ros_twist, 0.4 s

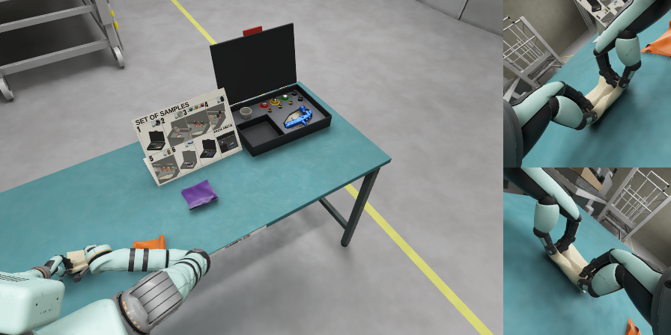R 431 -81 40, 8 20 -98, 99 5 9, 0, tips 14 36 102, 18 48 104, 3 45 103. L 444 -4 41, 1 -22 -98, -92 38 -10, 0, tips 15 -36 102, 17 -48 104, 3 -47 104. Base. Camera -341 -273 1180, 57 -34 -75, -51 -86 0

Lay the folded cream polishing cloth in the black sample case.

right_twist: {linear: {x: 0.033, y: 0.019, z: 0.095}, angular: {x: 0.00, y: 0.00, z: 0.09}}
right_gripper: {position: 0.001}
right_thumb: {thumb_x: 0.000, thumb_y: 0.000, thumb_z: 0.000}
right_index: {index_x: -0.001, index_y: -0.003, index_z: -0.002}
right_middle: {middle_x: 0.000, middle_y: 0.000, middle_z: 0.000}
left_twist: {linear: {x: 0.026, y: 0.018, z: 0.093}, angular: {x: 0.00, y: 0.00, z: 0.10}}
left_gripper: {position: 0.000}
left_thumb: {thumb_x: 0.000, thumb_y: 0.000, thumb_z: 0.000}
left_index: {index_x: 0.000, index_y: 0.000, index_z: 0.000}
left_middle: {middle_x: 0.000, middle_y: 0.000, middle_z: 0.000}
cmd_vel: {linear: {x: 0.000, y: 0.000}, angular: {z: 0.000}}
